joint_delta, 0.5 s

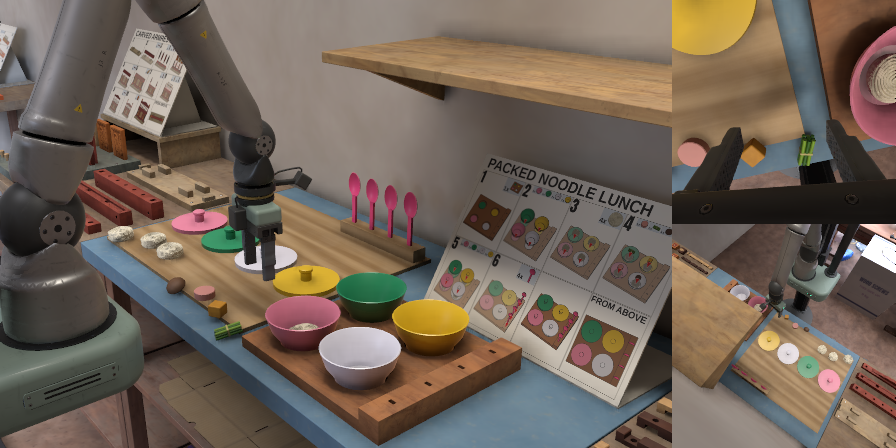R joints -5 19 -3 134 2 27 10, 396 16 110, 0 0 -100, -16 -99 0, 70. Torso joints 499. Base. Camera -238 -1023 650, 57 74 -36, 79 -62 -2

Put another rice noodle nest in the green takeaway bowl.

R302529485459512510790500 B500500500
